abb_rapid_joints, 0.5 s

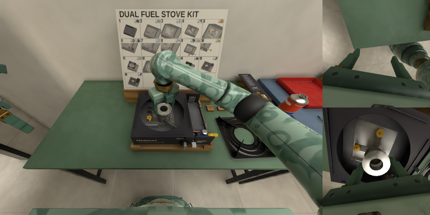R joints 76 9 -67 88 118 -138 94, 481 -11 151, 0 -2 -100, 49 -87 1, 71. L joints 136 93 -112 124 145 -131 60, 334 432 256, 0 0 -100, -35 -94 0, 87. Torso joints 314. Base. Head 0 50. Camera 153 1 546, 64 0 -76, 0 -100 0
T_ROB_R: MoveAbsJ [76.0,8.9,-67.2,87.8,118.5,-137.8,94.1], vmax, fine, tool0;
T_ROB_R: g_MoveTo 71.2;
T_ROB_L: MoveAbsJ [135.5,93.5,-111.7,124.2,145.3,-131.4,59.6], vmax, fine, tool0;
T_ROB_L: g_MoveTo 87.0;
Set_torso [314.4];
Set_base [0.0,0.0,0.0];
Set_head [0.0,49.9];

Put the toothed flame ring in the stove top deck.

T_ROB_R: MoveAbsJ [75.2,8.6,-66.8,87.5,117.2,-137.2,93.1], vmax, fine, tool0;
T_ROB_R: g_MoveTo 61.6;
T_ROB_L: MoveAbsJ [135.5,93.5,-111.7,124.2,145.3,-131.3,59.6], vmax, fine, tool0;
